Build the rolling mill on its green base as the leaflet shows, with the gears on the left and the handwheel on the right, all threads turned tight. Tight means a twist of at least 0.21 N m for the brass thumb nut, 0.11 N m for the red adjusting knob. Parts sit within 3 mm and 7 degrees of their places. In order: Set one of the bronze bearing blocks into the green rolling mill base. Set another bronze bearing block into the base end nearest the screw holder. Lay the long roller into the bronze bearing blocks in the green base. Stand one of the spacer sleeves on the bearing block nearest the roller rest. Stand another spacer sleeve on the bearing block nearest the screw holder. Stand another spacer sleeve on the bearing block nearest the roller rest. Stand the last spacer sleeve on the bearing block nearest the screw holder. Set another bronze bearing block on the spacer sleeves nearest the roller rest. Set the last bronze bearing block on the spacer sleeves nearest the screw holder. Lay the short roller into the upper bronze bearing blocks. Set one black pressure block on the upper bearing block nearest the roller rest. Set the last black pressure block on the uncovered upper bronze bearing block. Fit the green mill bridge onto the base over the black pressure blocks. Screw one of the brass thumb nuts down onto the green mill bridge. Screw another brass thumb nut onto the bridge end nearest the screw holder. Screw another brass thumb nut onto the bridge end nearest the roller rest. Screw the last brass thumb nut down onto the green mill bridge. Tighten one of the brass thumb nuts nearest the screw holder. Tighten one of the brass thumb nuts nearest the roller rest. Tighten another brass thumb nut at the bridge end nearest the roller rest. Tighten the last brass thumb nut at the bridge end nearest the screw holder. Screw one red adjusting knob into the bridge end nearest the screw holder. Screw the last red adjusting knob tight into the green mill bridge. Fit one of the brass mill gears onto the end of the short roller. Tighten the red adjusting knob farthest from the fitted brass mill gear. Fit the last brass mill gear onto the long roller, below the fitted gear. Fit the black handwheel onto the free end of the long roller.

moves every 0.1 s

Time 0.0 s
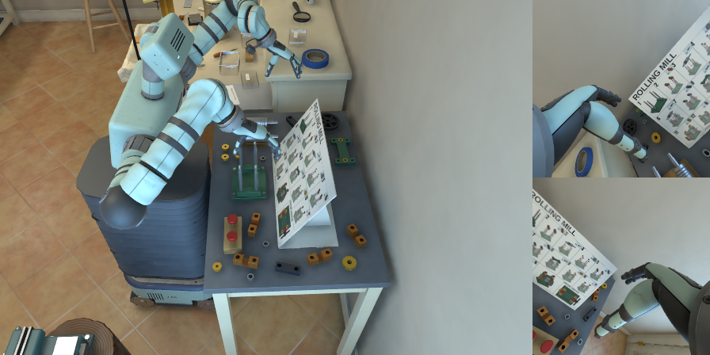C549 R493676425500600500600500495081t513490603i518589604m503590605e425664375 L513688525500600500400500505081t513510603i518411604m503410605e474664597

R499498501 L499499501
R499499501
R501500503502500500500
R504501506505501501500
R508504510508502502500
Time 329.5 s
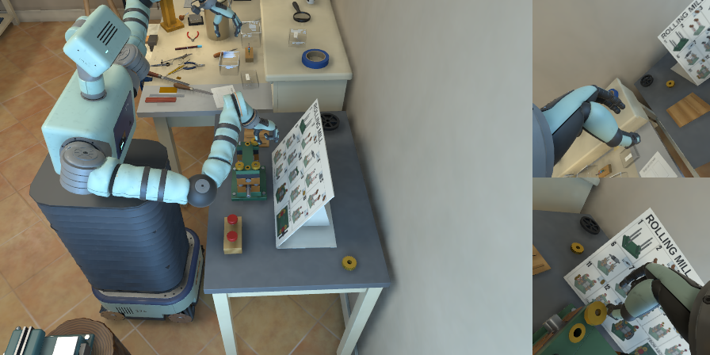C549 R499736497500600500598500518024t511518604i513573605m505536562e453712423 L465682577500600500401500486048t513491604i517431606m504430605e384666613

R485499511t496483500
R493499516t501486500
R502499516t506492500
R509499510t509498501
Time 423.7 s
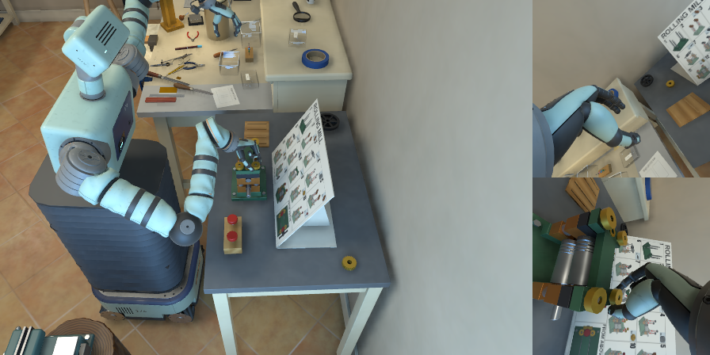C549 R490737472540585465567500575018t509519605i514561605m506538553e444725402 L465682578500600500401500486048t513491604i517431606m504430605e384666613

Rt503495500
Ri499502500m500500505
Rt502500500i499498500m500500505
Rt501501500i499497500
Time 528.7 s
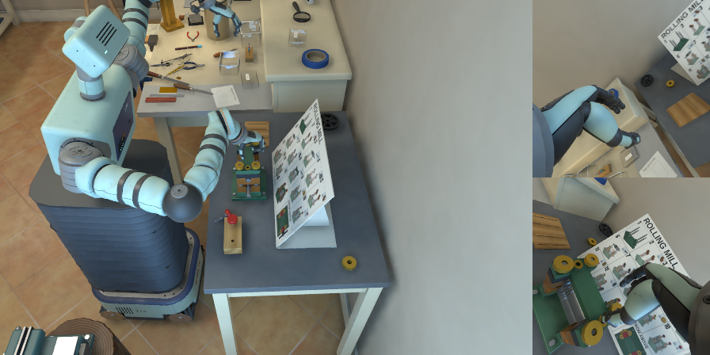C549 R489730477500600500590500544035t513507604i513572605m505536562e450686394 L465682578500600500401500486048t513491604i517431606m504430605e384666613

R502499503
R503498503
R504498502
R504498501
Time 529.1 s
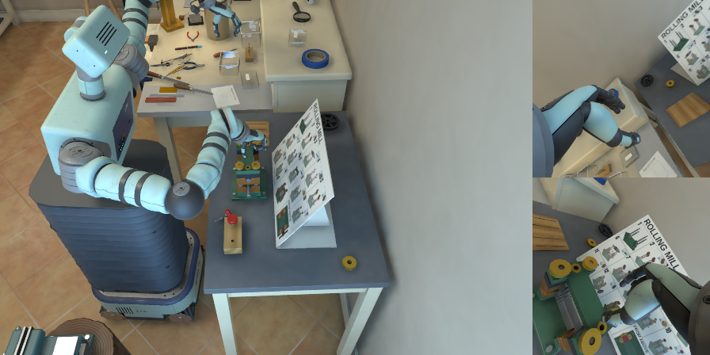C549 R491730479500600500590500544035t513507604i513572605m505536562e451686396 L465682578500600500401500486048t513491604i517431606m504430605e384666613

R504499500
R504499499
R504498498
R504498498
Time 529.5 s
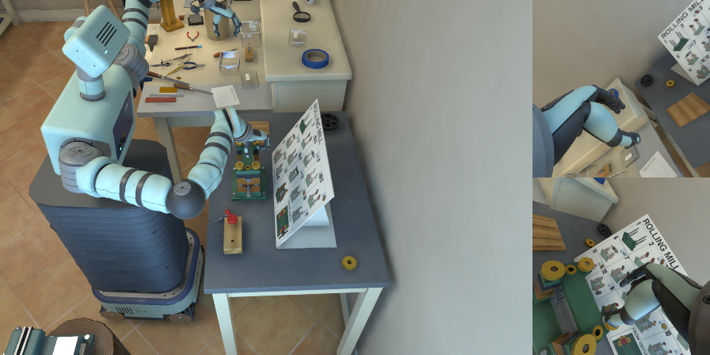C549 R493730479500600500590500544035t513507604i513572605m505536562e451687397 L465682578500600500401500486048t513491604i517431606m504430605e384666613

R504499498
R504499496
R503498495
R502498495
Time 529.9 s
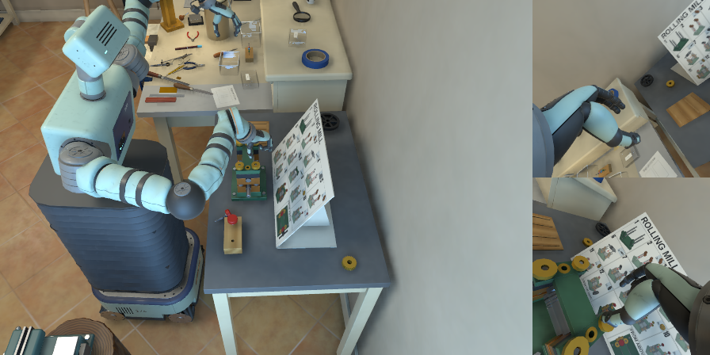C549 R495730478500600500590500544035t513507604i513572605m505536562e451687396 L465682578500600500401500486048t513491604i517431606m504430605e384666613

R502499495
R501499495
R500498494
R500498493
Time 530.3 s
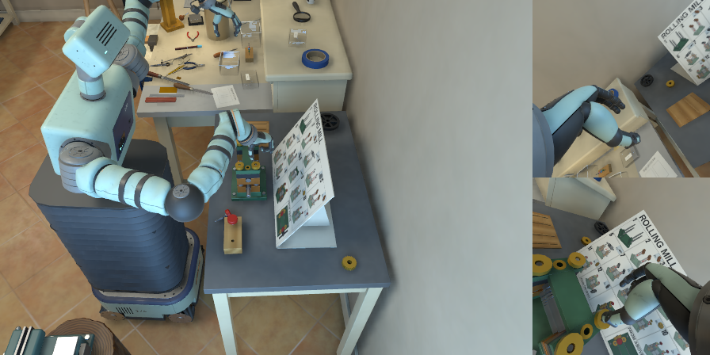C549 R496730476500600500590500544035t513507604i513572605m505536562e450687395 L465682578500600500401500486048t513491604i517431606m504430605e384666613

R499498493
R498498494
R497499494
R497499494
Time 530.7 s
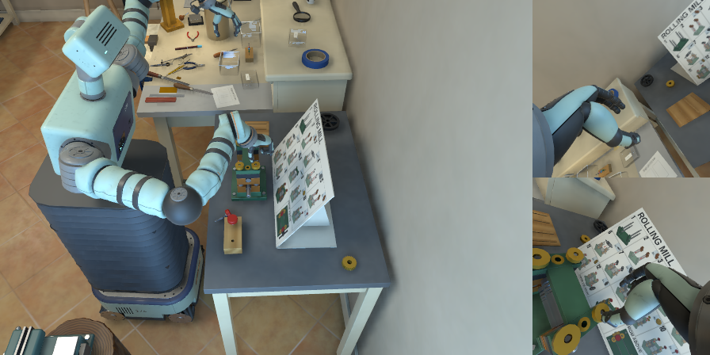C549 R496730474500600500590500544035t513507604i513572605m505536562e449687392 L465682578500600500401500486048t513491604i517431606m504430605e384666613

R496498495
R495498495
R495499495
R494499497
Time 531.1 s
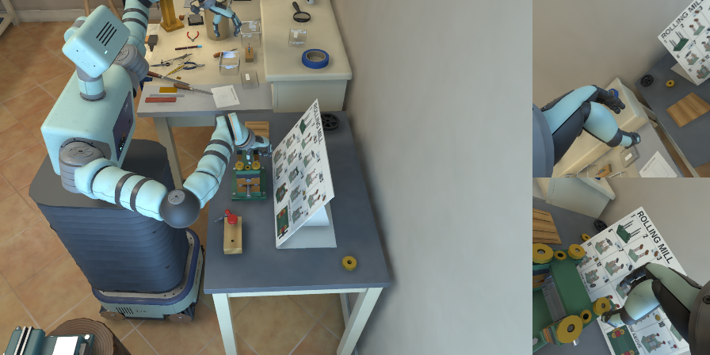C549 R494730472500600500590500544035t513507604i513572605m505536562e448687390 L465682578500600500401500486048t513491604i517431606m504430605e384666613

R494498498
R494498498
R493499498
R493499499
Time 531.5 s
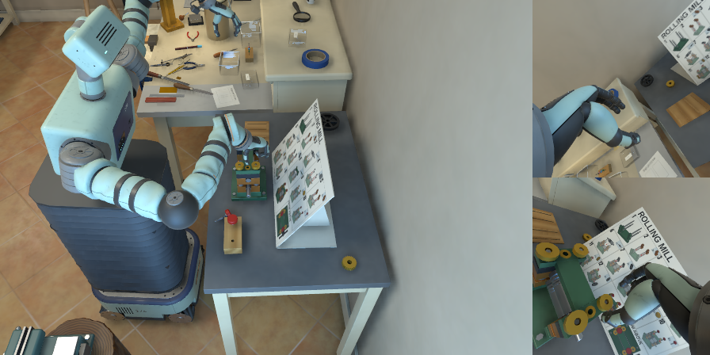C549 R492730471500600500590500544035t513507604i513572605m505536562e448687389 L465682578500600500401500486048t513491604i517431606m504430605e384666613

R494498500
R494498501
R494499502
R495499503
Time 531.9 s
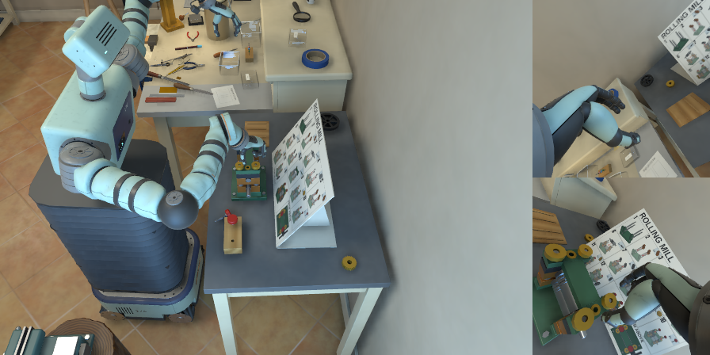C549 R490730472500600500590500544035t513507604i513572605m505536562e448686389 L465682578500600500401500486048t513491604i517431606m504430605e384666613

R495498504
R495498504
R497499504
R498499504
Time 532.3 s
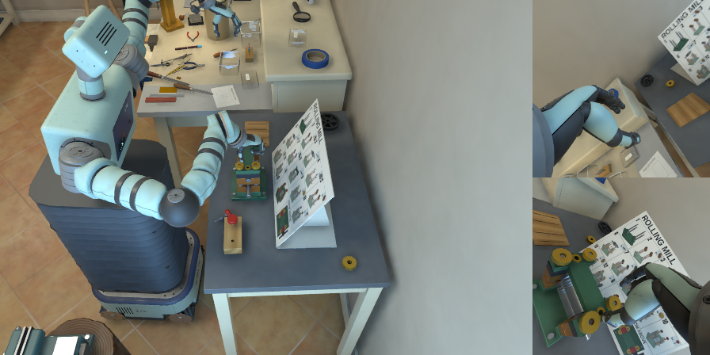C549 R488730474500600500590500544035t513507604i513572605m505536562e449686391 L465682578500600500401500486048t513491604i517431606m504430605e384666613

R498498504
R499498504
R500499504
R500499504
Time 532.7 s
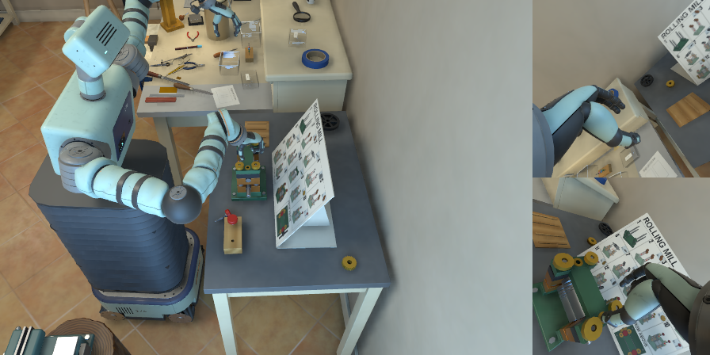C549 R488730476500600500590500544035t513507604i513572605m505536562e450686393 L465682578500600500401500486048t513491604i517431606m504430605e384666613

R501499504
R502498504
R503498503
R503498502
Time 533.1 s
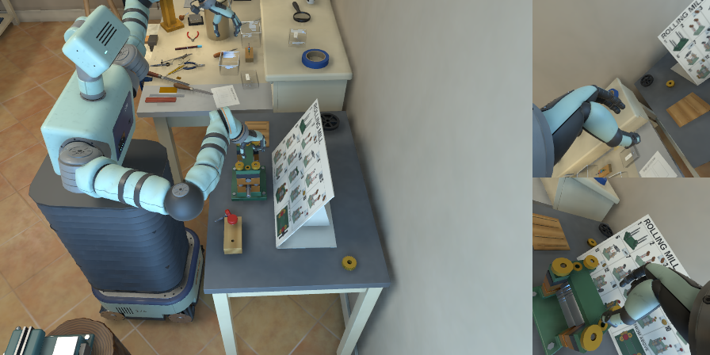C549 R490730478500600500590500544035t513507604i513572605m505536562e451686395 L465682578500600500401500486048t513491604i517431606m504430605e384666613

R503499502
R504499501
R504498500
R503498500
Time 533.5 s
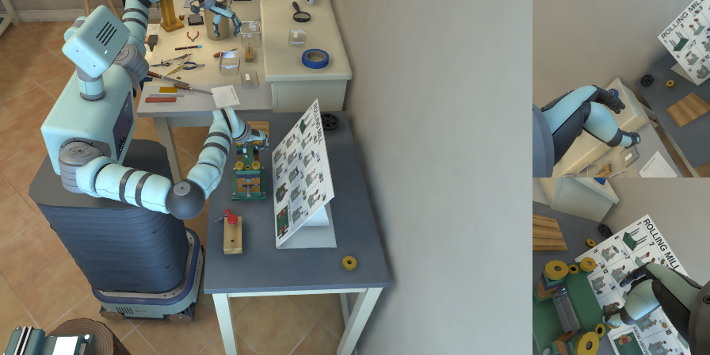C549 R491730479500600500590500544035t513507604i513572605m505536562e451687396 L465682578500600500401500486048t513491604i517431606m504430605e384666613

hold
hold
hold
hold
R500499504t500505500i500494500
